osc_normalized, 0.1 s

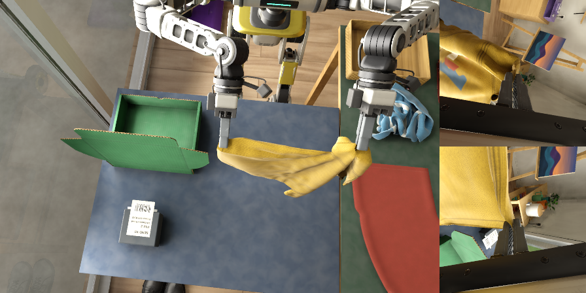R 613 -125 444, 82 0 -58, 58 0 82, 4. L 614 170 524, 82 0 -57, 57 0 82, 4. Base. Camera 863 -106 1220, -29 -3 -96, -10 100 0

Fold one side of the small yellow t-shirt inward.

[0.073, 0.008, -0.002, 0.001, -0.018, -0.003, 0.98, 0.075, 0.007, -0.002, 0.001, -0.016, 0.000, 0.98, 0.000, 0.000, 0.000]
